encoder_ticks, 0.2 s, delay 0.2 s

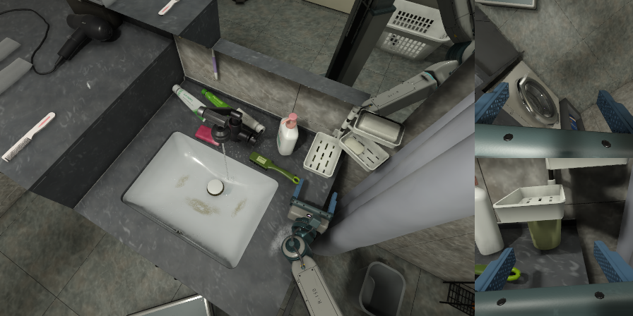R joints -26 50 89 -59 -43 -58, 442 -708 67, 75 -65 -13, -66 -76 0, 98. L joints -18 144 122 131 -48 25, 450 378 385, 0 0 -100, 0 100 0, 110. Torso joints 834. Camera 256 -412 824, 43 -10 -90, -26 -96 -2
1747,2618,3064,1378,1560,1384,98,1845,3689,3436,3544,1501,2328,110,834

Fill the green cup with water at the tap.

1949,2563,2863,1327,1710,1356,98,1846,3687,3436,3543,1500,2329,110,834
